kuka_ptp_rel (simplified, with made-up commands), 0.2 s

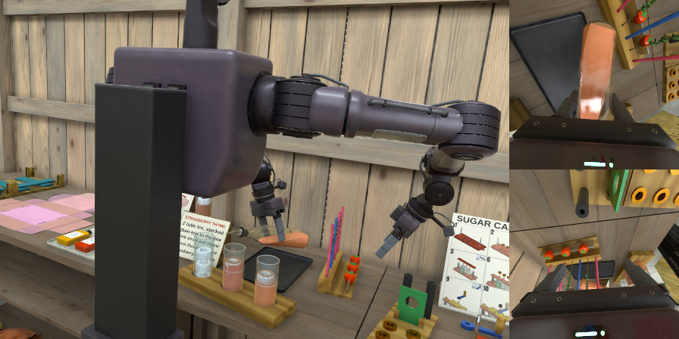R joints 84 72 -103 85 -63 29 15, 464 -362 183, 1 51 -86, -100 0 0, 110. L joints 70 24 -93 94 -60 -13 -50, 443 -36 135, 4 -33 -94, -39 -87 29, 59. Torso joints 870. Base. Camera -614 -506 570, 87 46 -19, 48 -88 7

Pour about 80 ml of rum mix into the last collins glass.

R: PTP_REL {A1 -0.09, A2 -0.11, A3 -0.14, A4 -0.62, A5 0.00, A6 0.39, A7 -0.48}
L: PTP_REL {A1 -2.74, A2 9.58, A3 1.88, A4 1.59, A5 4.74, A6 7.15, A7 -5.99}
L: GRIP(46.6)
